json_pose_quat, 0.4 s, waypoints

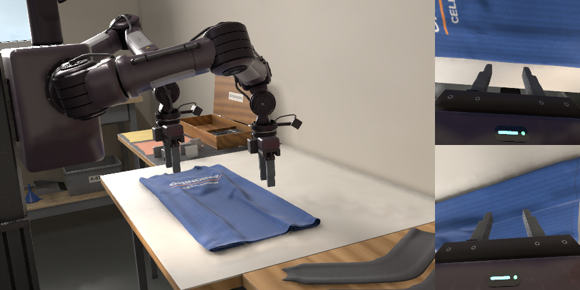R 546 -145 906, 0 -1 -100, -29 -96 1, 55. L 345 22 947, 0 0 -100, -9 -100 0, 55. Base. Camera -145 -1242 1307, 44 87 -22, 88 -46 -8
{"right": {"position": [0.546, -0.145, 0.906], "rotation": [0.004, 0.989, -0.147, 0.002], "gripper": 0.055}, "left": {"position": [0.345, 0.022, 0.947], "rotation": [0.000, -0.999, 0.043, 0.002], "gripper": 0.055}, "base": [0.000, 0.000, 0.000]}

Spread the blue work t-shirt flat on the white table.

{"left": {"position": [0.344, 0.000, 0.947], "rotation": [-0.001, -0.997, 0.080, 0.001]}, "base": [0.000, -0.005, 0.075]}
